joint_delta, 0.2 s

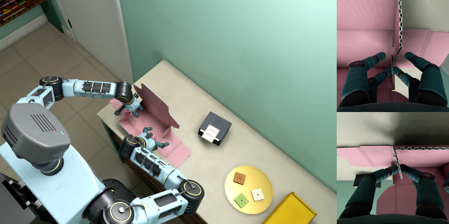R joints 59 27 -99 119 13 -90 10, 427 -39 69, 66 -2 -75, 3 100 0, 0, tips 19 6 124, 19 20 130, -19 54 131, -19 -54 131. L joints 44 39 -62 103 47 -86 -38, 476 156 47, 18 -1 -98, 4 100 0, 39, tips 19 33 131, 19 -22 130, -19 -6 130, -19 7 130. Torso joints 733. Base. Camera 104 -404 1270, 34 31 -89, 68 -74 1

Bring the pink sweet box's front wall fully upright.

R509521532486575531464500t500510492i500485496m500500500 L500497498492503501496499t500500499i500500500m500530479r500471480 B500500500
